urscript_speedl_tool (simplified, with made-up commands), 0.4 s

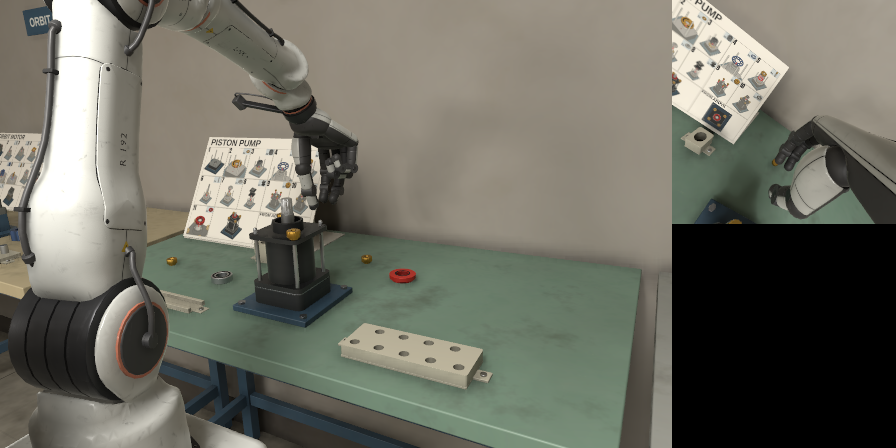R -45 252 1074, 0 100 -2, 54 2 84, 34, tips 21 39 177, 34 94 178, 9 94 178, -14 57 94, -31 56 84. Base. Camera 432, -2 28 96, 100 5 0

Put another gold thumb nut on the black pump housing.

speedl(in_tool([-0.035, 0.092, 0.042, -0.02, 0.01, -0.72]), a=5)
rq_move(192)
set_thumb([0.000, 0.000, 0.000])
set_index([0.000, 0.000, 0.000])
set_middle([0.000, 0.000, 0.000])
set_ring([0.000, 0.000, 0.000])
set_little([0.000, 0.000, 0.000])
set_base([0.000, 0.000, 0.000])
